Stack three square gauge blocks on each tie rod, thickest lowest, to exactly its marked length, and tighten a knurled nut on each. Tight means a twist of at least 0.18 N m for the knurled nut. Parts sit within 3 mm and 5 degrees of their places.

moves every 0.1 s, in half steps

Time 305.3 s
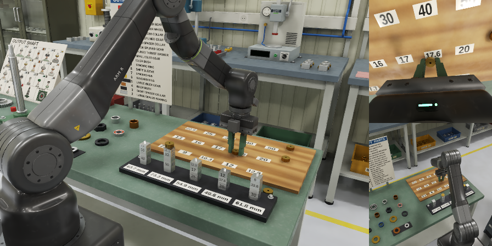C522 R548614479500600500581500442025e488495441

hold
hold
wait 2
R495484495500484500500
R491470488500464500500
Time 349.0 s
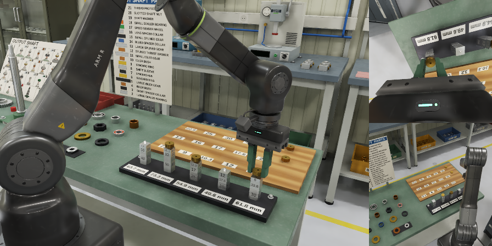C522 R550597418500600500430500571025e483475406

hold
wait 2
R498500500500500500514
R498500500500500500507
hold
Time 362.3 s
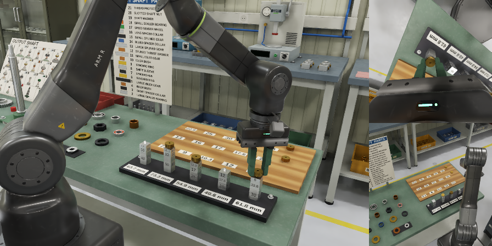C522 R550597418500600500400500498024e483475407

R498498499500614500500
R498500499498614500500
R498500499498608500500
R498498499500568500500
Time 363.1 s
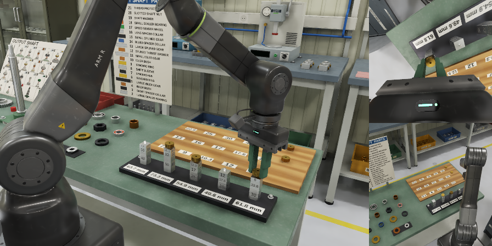C522 R550597418500600500439500579024e483475407

R498498499500498500509
hold
hold
R498498500500492500500
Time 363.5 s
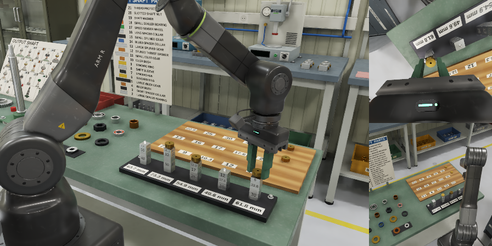C522 R550597418500600500438500579033e483475406

R498500500500454500500
R498500500500412500500
R498498500500390500500
R496498501500386500500
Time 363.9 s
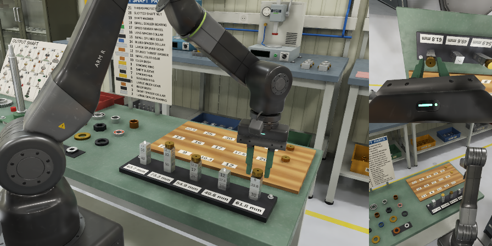C522 R550597418500600500403500526033e483476407

R496498501502386500500
R498498499502386500500
R500498498500386500500
R498498499500386500500
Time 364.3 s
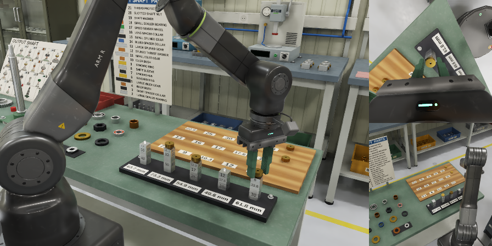C522 R550597418500600500416500445033e483475407

R498498500500386500500
R498498500500386500500
R498498500500386500500
R498498499500386500500
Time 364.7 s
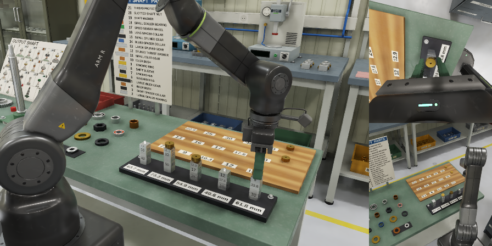C522 R550597418500600500485500401033e483475407

R498498499500386500500
R498500500500386500500
R498500500500384500500
R498498500500384500500
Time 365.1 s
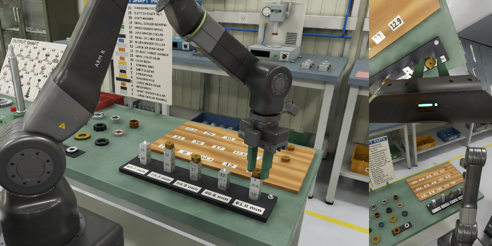C522 R550597418500600500565500424033e483476407

R496498499502386500500
R498498499502386500500
R498498499500386500500
R498498500500386500500
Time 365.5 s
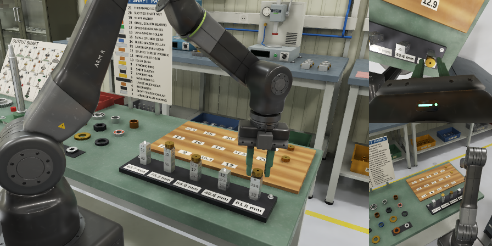C522 R550597418499600500600501498033e483475407

R498498500500386500500
R498498500500386498500
R498498500500386498500
R498498499500386500500
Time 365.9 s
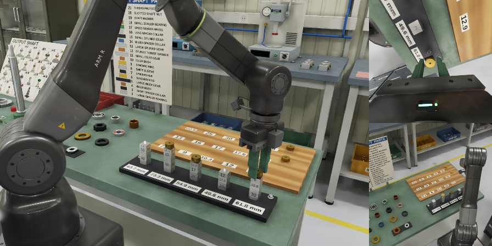C522 R550597418500600500568500573033e483475407

R498498499500386500500
R498498500500394500468
R496498501500432500500
hold
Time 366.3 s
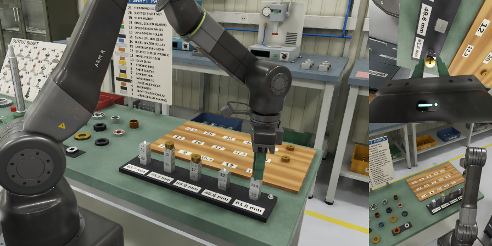C522 R550597418500600500513500599033e483475407

hold
hold
hold
R498498500502508500500
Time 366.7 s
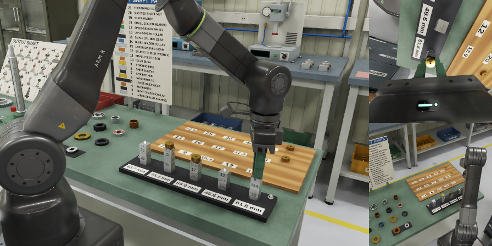C522 R550597418500600500514500599024e483475407

R498498500502546500500
R498500500500588500500
R498500500500610500500
R498500500500614500500
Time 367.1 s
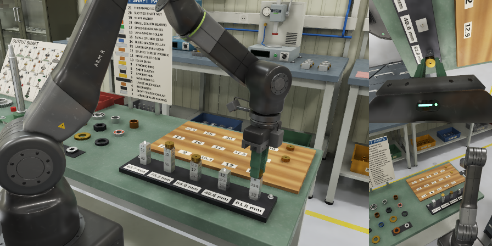C522 R550597418500600500570500571024e483475407

R498500500500614500500
R498500500500614500500
R498500500500614500500
R498500500500614500500
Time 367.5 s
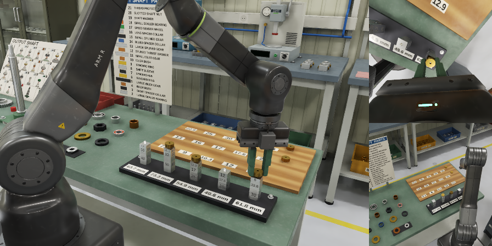C522 R550597418500600500600500495024e483475407

R498500500500616500500
R498500500500616500500
R498500500500614500500
R498500500500614500500
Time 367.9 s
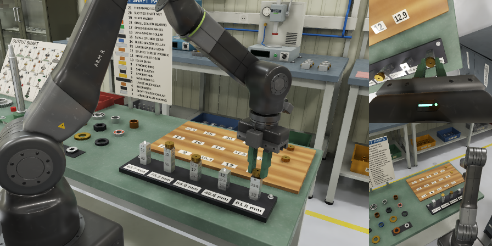C522 R550597418500600500562500422024e483475407

R498500500500614500500
R498500500500614500500
R498500500500614500500
R498500500500614500500
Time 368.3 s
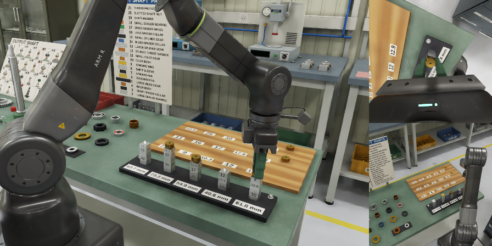C522 R550597418500600500483500402024e483475407

R498500500500614500500
R498500500500614500500
R498500500500614500500
R498500500500614500500
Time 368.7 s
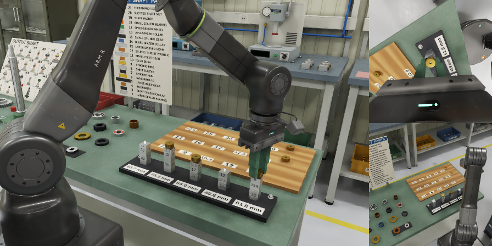C522 R550597418500600500415500447024e483475407

R498500500500616500500
R498498500500616500500
R498500500500614500500
R498500500500614500500
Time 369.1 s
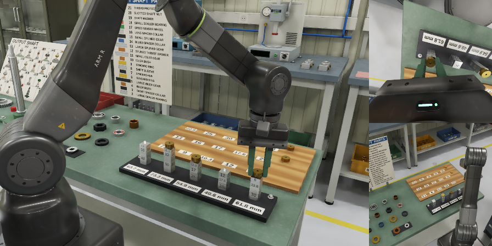C522 R550597418500600500404500529024e483475407

R498500500500614500500
R498500500500606500500
R498500500500568500500
hold
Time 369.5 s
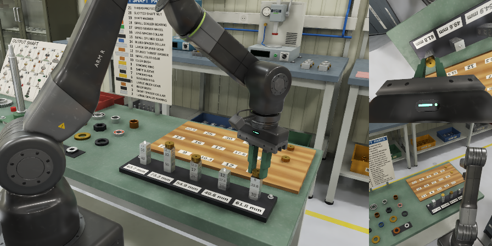C522 R550597418500600500439500579024e483475407

R498498500500504500500
hold
R498498500500500500514
R498498500500500500509
hold
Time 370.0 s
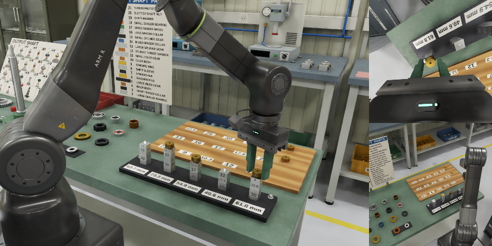C522 R550597418500600500439500579035e483475407

hold
hold
hold
R498500500500492500500
R498500500500452500500
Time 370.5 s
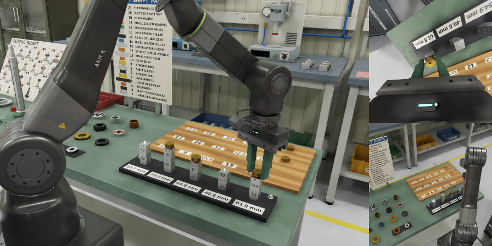C522 R550597418500600500437500578033e483476407

R498498499500410500500
R498498499502388500500
R498498499502384500500
R498498500500384500500
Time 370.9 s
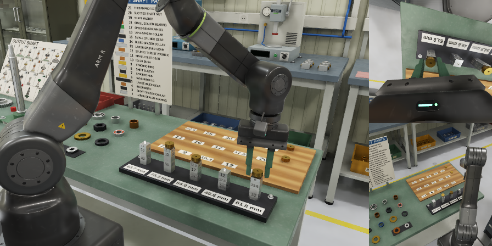C522 R550597418500600500401500515033e483475407

R498498500500384500500
R498498500500384500500
R498498499500386500500
R498498499500384500500
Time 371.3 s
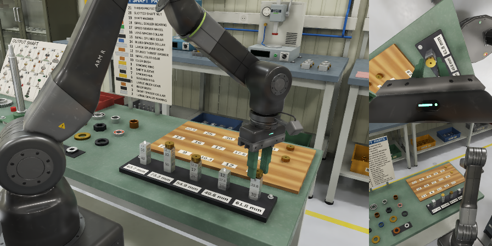C522 R550597418500600500424500435033e483475407

R498498500500384500500
R498498500500384500500
R498500500500384500500
R498500499500384500500
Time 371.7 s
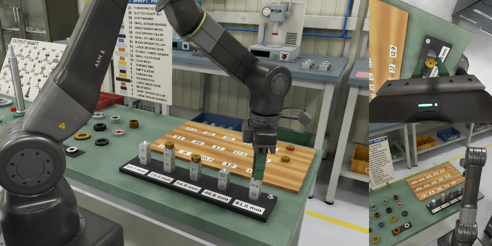C522 R550597418500600500500500400033e483476407

R498498499500386500500
R498498499500386500500
R498498500500384500500
R498498500500384500500
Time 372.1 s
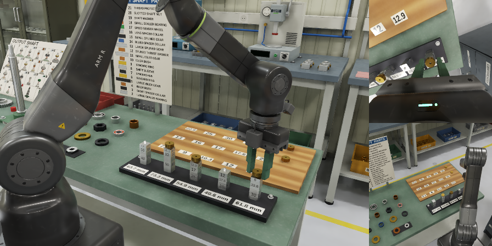C522 R550597418500600500575500434033e483476407

R496498501500384500500
R498498500500384500500
R498498499500384500500
R498498499500384500500
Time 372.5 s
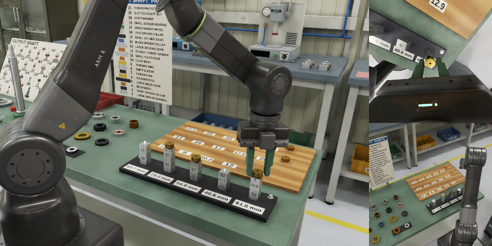C522 R550597418500600500599500514033e483476407

R498498499500392500468
R498498500502432500500
hold
R498498500500496500500
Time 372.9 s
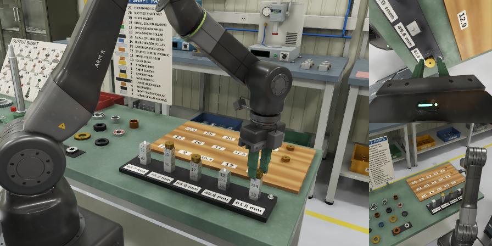C522 R550597418500600500579500561033e483475407

hold
hold
R498500500500508498500
R498500500500546498500
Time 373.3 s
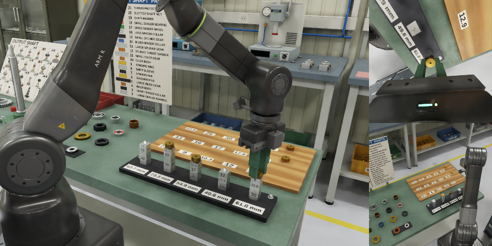C522 R550597418500600500580500560024e483475407

R498500500500590500500
R498500500500610500500
R498500500500614500500
R498500500500614500500
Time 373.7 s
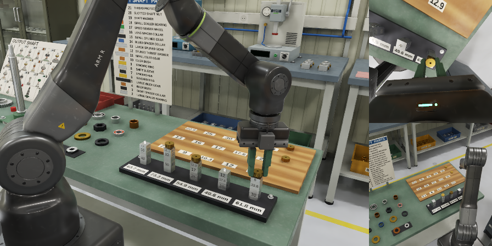C522 R550597418500600500600500490024e483475407

R498500500500614500500
R498500500500614500500
R498500500500614500500
R498500500500614500500
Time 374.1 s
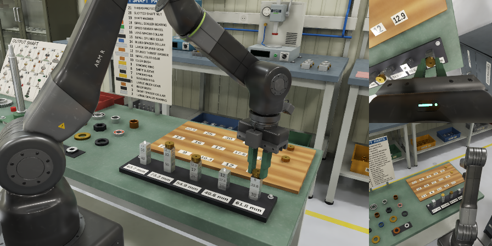C522 R550597418500600500559500419024e483475407

R498500500500612500500
R498500500500612500500
R498500500500614500500
R498500500500614500500
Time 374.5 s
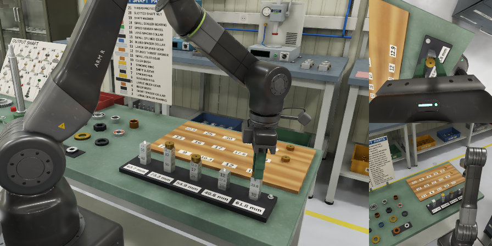C522 R550597418500600500480500402024e483475407

R498500500500614500500
R498500500500614500500
R498500500500610500500
R498500500500594500500
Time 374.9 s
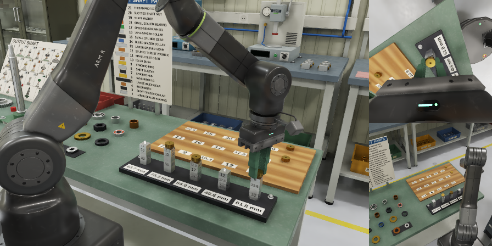C522 R550597418500600500414500449024e483475407

R498498500500576500500
R498498500500558500500
R498498500500542500500
R498498500500524500500
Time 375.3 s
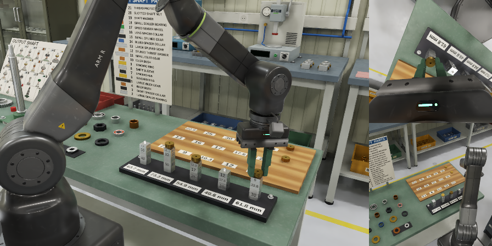C522 R550597418500600500400500490024e483475407

hold
hold
R498498499500502500515
hold
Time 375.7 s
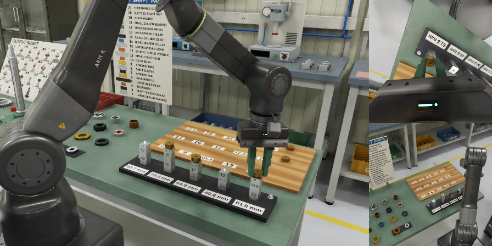C522 R550597418500600500400500494024e483476407

hold
hold
R498500500
hold
hold
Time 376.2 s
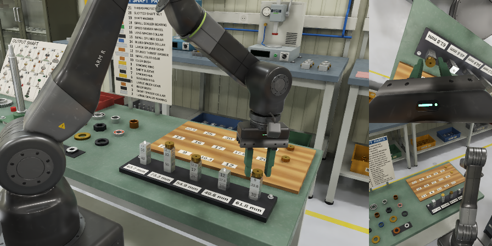C522 R550598418500600500400500495039e484476407

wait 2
R501476506500494500500
R508458516500484500500
R521462532500456498500
R530480546500426500500
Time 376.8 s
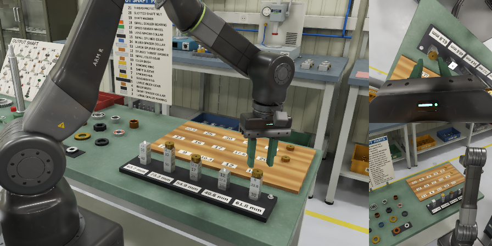C522 R553592422500600500402500479039e482475407

R543494561500414500500
R549504570500412500500
R549510572500412500500
R547510571502410500500
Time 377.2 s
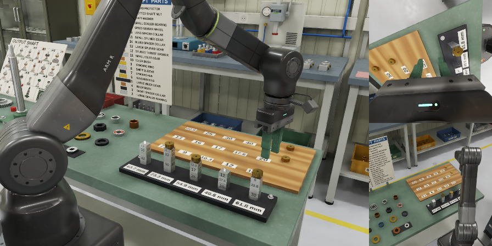C522 R563592436500600499435499424039e489481415

R546510569502410500500
R544510567500410500500
R546512569500412500500
R547512571502412500500
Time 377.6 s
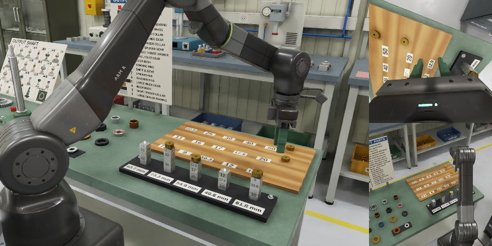C522 R573595451499600499495499400039e497491424

R549516572502412500500
R547520571501414498500
R538528558501420498500
R527532541500432500500
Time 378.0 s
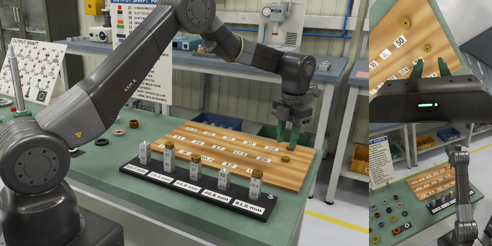C522 R583600466500600500555500417039e504504433

R516532521500460500500
R504526509
R498514500501498498500
hold
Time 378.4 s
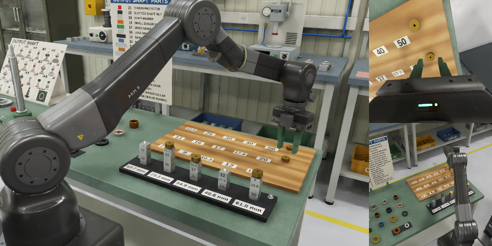C522 R585605468500600500569500428039e507509435

hold
hold
R498518500
R498538500
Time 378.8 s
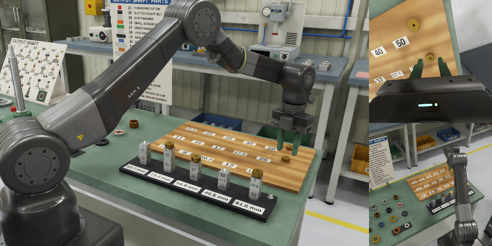C522 R585608468500600500569500428039e507510435

R498542500
R498528499500500500500
R498514499
hold
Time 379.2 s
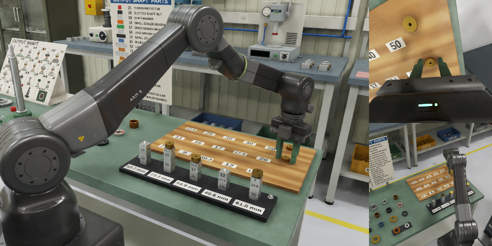C522 R585614468500600500569500428039e509513436

hold
R498496499500500500461
hold
hold
hold
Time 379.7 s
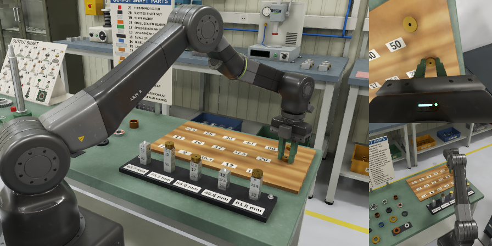C522 R585614468500600500569500428025e509513436

R498498500
hold
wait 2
R490482494500484500500
R482466488500464500500
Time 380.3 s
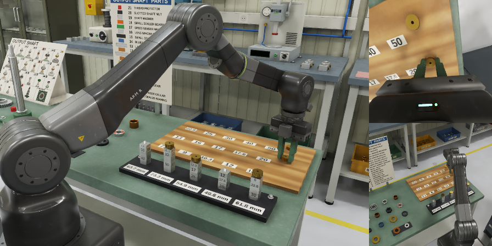C522 R584612468500600500575500434025e508512436

R467462477502442500500
R452468465500424500500
R437472454500418500500
R429472450500420500500
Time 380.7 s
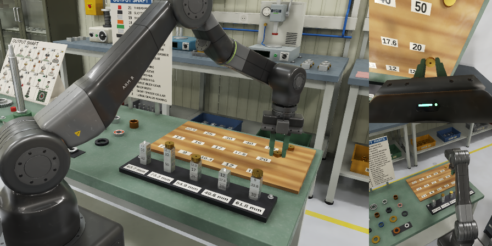C522 R574606460500600500598500482025e502500431

R432476451500420500500
R437478454498416500500
R439480456498414500500
R439480456500414500500
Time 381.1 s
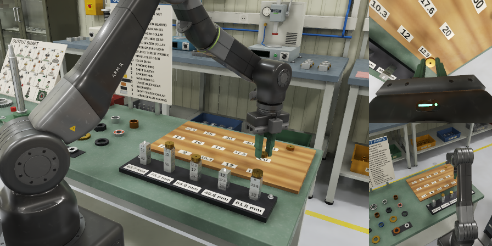C522 R560601450500600500590500543025e492488425

R439480456500414500500
R439480456500414500500
R439480456500414500500
R437480456500416500500
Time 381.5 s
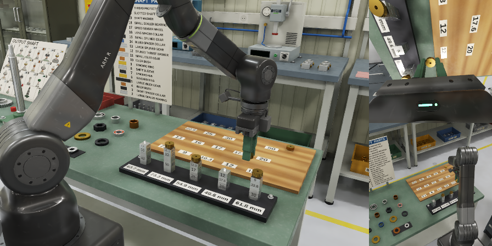C522 R548597441500600500547500588025e483479418

R432480451500420500500
R427480448498420500500
R437484454498418500500
R450492465500420502500
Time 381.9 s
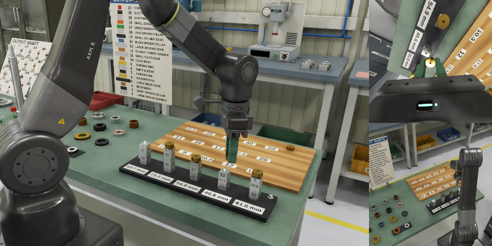C522 R534594431500600500489500599025e472471411

R472504478500442502500
R487512491500468500500
R496510499
hold
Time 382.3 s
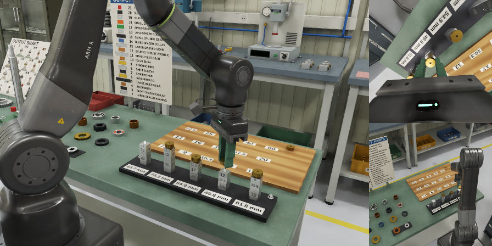C522 R532596429500600500468500595025e471470409

R498498499500500500500
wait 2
R500504500
R500508500
R500512500
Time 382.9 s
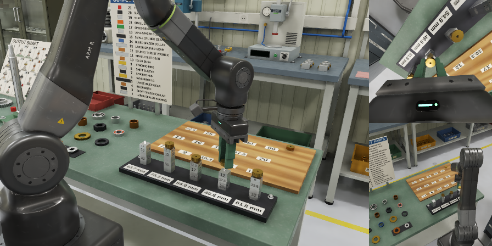C522 R532597429500600500468500595025e472471410

R498514500
R498512500
R498506499
hold
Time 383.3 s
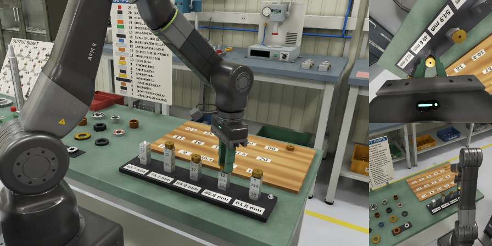C522 R532600429500600500468500595024e473472411

R498500500
hold
hold
R498500500500548500500
R498500499500598500500
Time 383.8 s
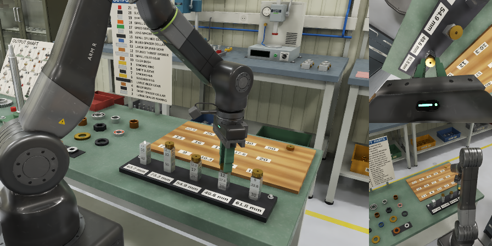C522 R532600429500600500491500600024e473472411

R498500499500620500500
R498500499500620500500
R498500499500620500500
R498500499500620500500
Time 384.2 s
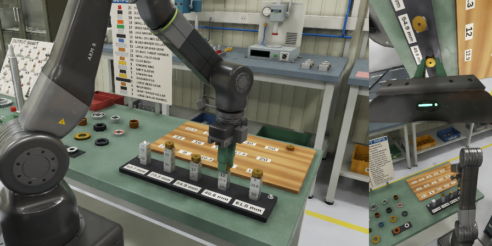C522 R532600429500600500572500570024e473472411

R498500500500620500500
R498500500500620500500
R498500500500622500500
R498500500500622500500
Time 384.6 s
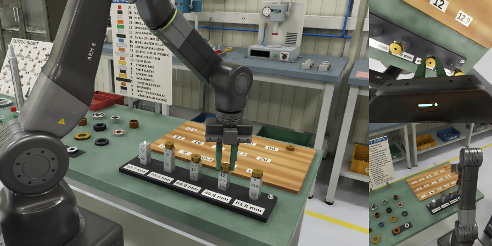C522 R532600429500600500599500488024e473471411

R498500500500620500500
R498500500500620500500
R498500500500620500500
R498500500500620500500
